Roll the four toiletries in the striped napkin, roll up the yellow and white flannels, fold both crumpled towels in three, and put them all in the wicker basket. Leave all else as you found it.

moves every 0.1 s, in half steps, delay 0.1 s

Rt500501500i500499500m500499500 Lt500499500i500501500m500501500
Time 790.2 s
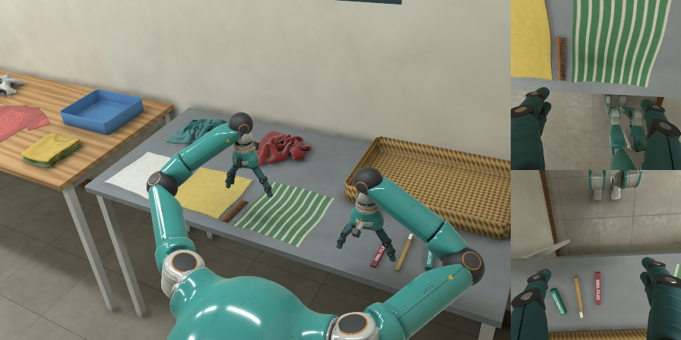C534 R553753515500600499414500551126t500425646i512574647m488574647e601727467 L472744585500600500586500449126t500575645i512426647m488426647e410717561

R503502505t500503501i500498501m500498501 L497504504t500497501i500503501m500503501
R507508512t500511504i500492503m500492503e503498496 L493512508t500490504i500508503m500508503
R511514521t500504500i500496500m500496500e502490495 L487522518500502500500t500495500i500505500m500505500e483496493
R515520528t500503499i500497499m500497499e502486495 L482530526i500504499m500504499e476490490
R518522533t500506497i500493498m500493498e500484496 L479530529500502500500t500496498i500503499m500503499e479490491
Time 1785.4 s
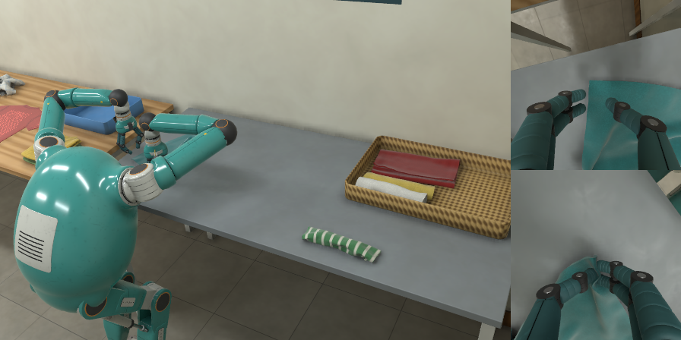C534 R381777665500600500403500475000t500493642i512508645m488507644e452721639 L345772710500600500574500568028t500523645i512478646m488478647e273719730

hold
hold
L501506502
L501514502500502500500
L502522499
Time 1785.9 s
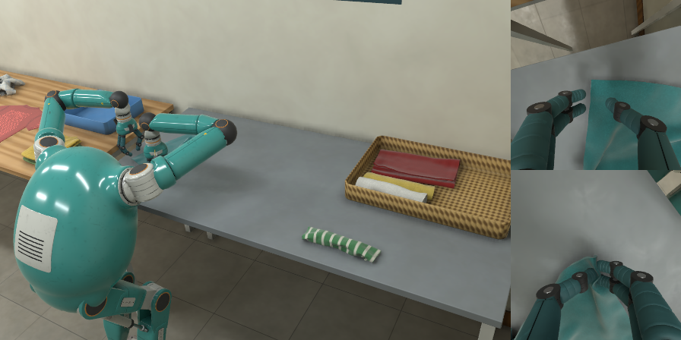C534 R381777665500600500403500475000t500493642i512508645m488507644e452721639 L345774710500600500574500568028t500523645i512478646m488478647e273720730

L502528499502504499500
L500532500
L500530500500502500500
L501524502500502500500
L501518502500502500500
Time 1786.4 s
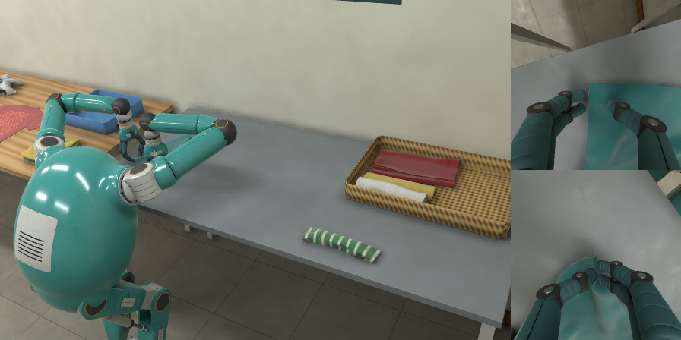C534 R381777665500600500403500475000t500493642i512508645m488507644e452721639 L346782710500600500575500566028t500523645i512478646m488478647e274724731

L500510500
Lt500501500
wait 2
Lt500499500i500501500m500502500
L500504500t500494499i500505499m500506499
Lt500498500i500502500m500502500
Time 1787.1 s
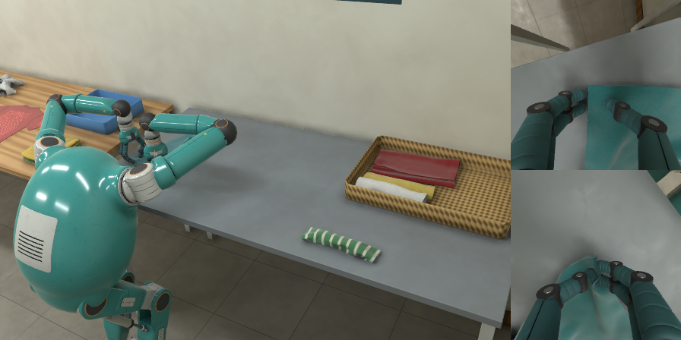C534 R381777665500600500403500475000t500493642i512508645m488507644e452721639 L346783710501600501576499565025t500521645i512479646m488480646e273724731

Lt500492498i500507498m500506498
L499506498t500489496i500509497m500509497
Lt500492498i500506498m500506498
Lt500498500i500502500m500502500
Lt500502502
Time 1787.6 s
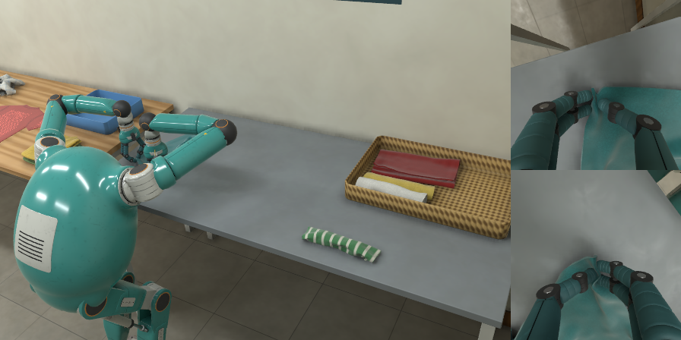C534 R381777665500600500403500475000t500493642i512508645m488507644e452721639 L346783710500600500576499565009t500512642i512486645m488487645e274724731

L500504500t500504502i500498501m500498501
Lt500504502i500499501m500498501
Li500498501
L500506500t500505502
Lm500499501
Lt500506503i500498501m500498501
L500504500t500504503i500499501m500499501
Lt500500501i500502500m500502500
Lt500496499i500506498m500505498
L500506500t500497500i500505499m500505499
Lt500494498i500507498m500507498
Lt500494498i500506498m500506498
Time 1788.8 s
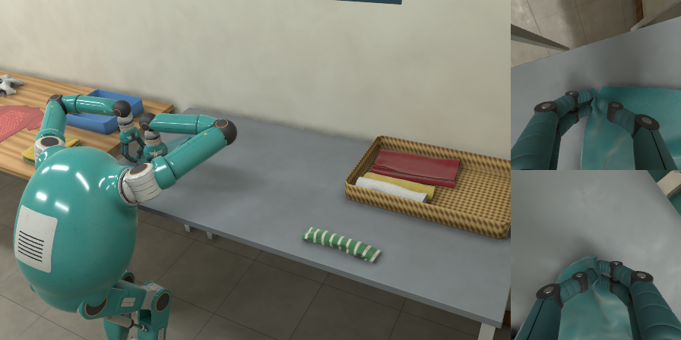C534 R381777665500600500403500475000t500493642i512508645m488507644e452721639 L346783710501600501576499565004t500510643i512488645m488489645e274724731

Lt500488495i500511496m500511496
Lt500487495i500511496
L499506498t500488495i500510496
Lt500489495
Lt500484492i500514494m500514494
Lt500483491m500515494
Lt500482490i500515493m500516493
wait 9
R503496501500494500500 L499498498
R505492502500486500500 L501488497
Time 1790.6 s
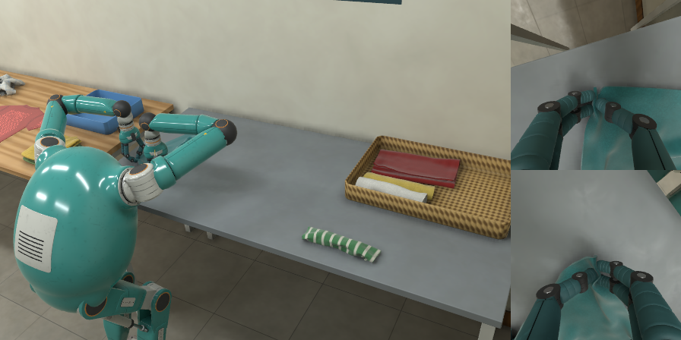C534 R381777665500600500404500473000t500493642i512508645m488507644e452721639 L346783709500600500576500565001t500508642i512491645m488491645e274724731

R506488503500478500500 L501476497498498501500
R509486504500472500500 L503466496500496500500
R513482507500472500500 L504462495500496500500
R515480508502474499500 L505464497500496500500
R520474512504476498500 L510460501502494499500
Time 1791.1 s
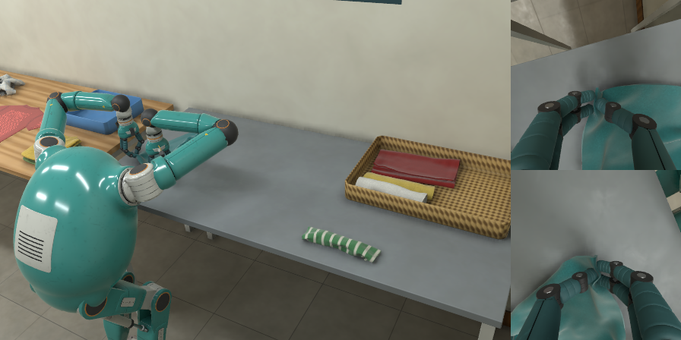C534 R384773666500600500412500452000t500493642i512508645m488507644e453720637 L347775709500600500574500567000t500508642i512491645m488490645e275721731

R526468518504474495500 L513456502504492498500
R535458527506474494500 L516450505506486494500
R540450533509472491500 L520446507510484493500
R544446535509472491500 L523444508510484493500
R546444534509472491500e506474478 L523442508508484493500
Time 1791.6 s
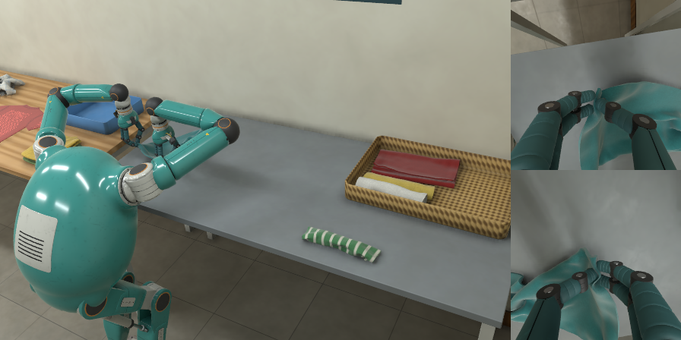C534 R394761674505600507427508432000t500493642i512508645m488507644e455716633 L351761710505600507565492576000t500508642i512491645m488490645e278715730

R546444534510474493500 L523442508508484493500e517466493
R544446535510474493500 L524444510510484493500
R542444536509474491500e499468482 L523444513510484493500
R540444535509474491500t500517491e498464480 L522444515510484493500
R536436537513482491500e496466484 L522436520513488491500
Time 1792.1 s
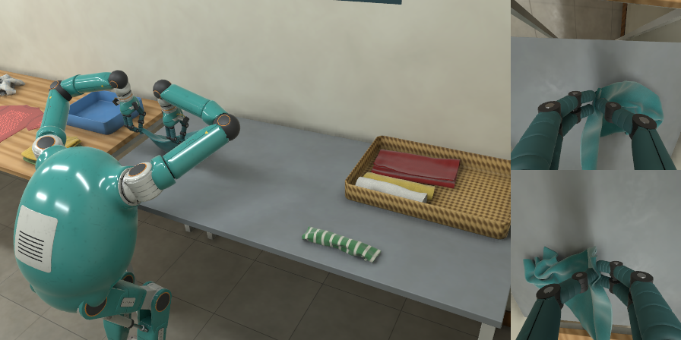C534 R406746684509598516447519417000t500493642i512508645m488507644e456708627 L358746714510598516552482583000t500508642i512491645m488491645e283707728

R534432538515490490500e493468490 L523428526515494490500
R530426538517496489500e487456489 L524424532516498491500e509458484
R526424540517500489500e484456491 L525424539518500490500e506452481
R525422541519500490500e483464498 L524422539519500490500e507460483
R522424540519500490500t500518490e484472504 L522422540519500490500e510470485
